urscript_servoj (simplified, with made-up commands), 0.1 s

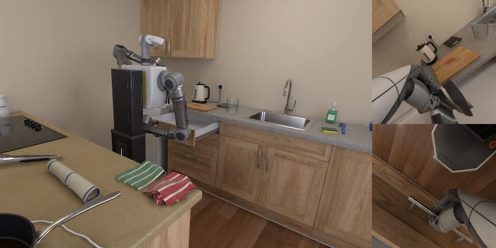R joints 16 7 -103 105 -34 -107 -80, 308 59 797, 99 0 -10, -10 0 -99, 0, tips 19 50 132, 26 60 137, 6 49 132, -12 53 132. L joints 114 87 -111 140 63 -59 84, 554 268 1163, 0 0 -100, -100 0 0, 0, tips 17 -42 133, 25 -57 135, 6 -57 135, -11 -52 132. Torso joints 769. Base. Camera -1025 -1183 1400, 77 58 -28, 61 -79 4
right: servoj([0.2711, 0.1272, -1.7908, 1.8410, -0.5881, -1.8599, -1.4048])
right: rq_move(255)
right: set_thumb([0.019, 0.050, 0.132])
right: set_index([0.026, 0.060, 0.137])
right: set_middle([0.006, 0.049, 0.132])
right: set_ring([-0.012, 0.053, 0.132])
left: servoj([1.9944, 1.5267, -1.9437, 2.4418, 1.1056, -1.0314, 1.4713])
left: rq_move(255)
left: set_thumb([0.017, -0.042, 0.133])
left: set_index([0.025, -0.057, 0.135])
left: set_middle([0.006, -0.057, 0.135])
left: set_ring([-0.011, -0.052, 0.132])
set_torso([0.769])
set_base([0.000, 0.000, 0.0000])

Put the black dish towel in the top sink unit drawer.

right: servoj([0.2704, 0.1270, -1.7923, 1.8399, -0.5892, -1.8597, -1.4037])
right: set_thumb([0.018, 0.045, 0.133])
right: set_index([0.025, 0.063, 0.136])
right: set_middle([0.006, 0.057, 0.133])
right: set_ring([-0.012, 0.059, 0.132])
left: set_thumb([0.018, -0.053, 0.129])
left: set_index([0.023, -0.050, 0.132])
left: set_middle([0.006, -0.054, 0.133])
left: set_ring([-0.011, -0.053, 0.132])
